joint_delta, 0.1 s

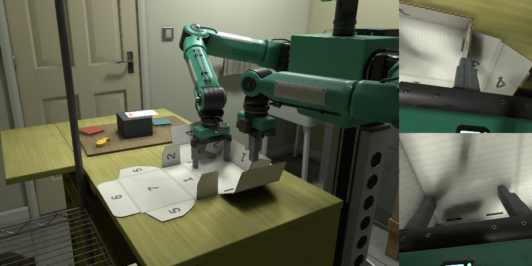R joints 104 19 -119 98 100 -64 164, 563 -46 15, 0 0 -100, 100 -2 0, 106. L joints 89 38 -88 110 -91 92 -108, 537 138 91, 1 1 -100, 0 100 1, 0. Torso joints 657. Base. Camera 1119 845 463, -47 -82 -32, -87 50 0

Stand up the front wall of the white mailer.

R500495486501495517500501 L521485514450523521468500 T498 B500500500
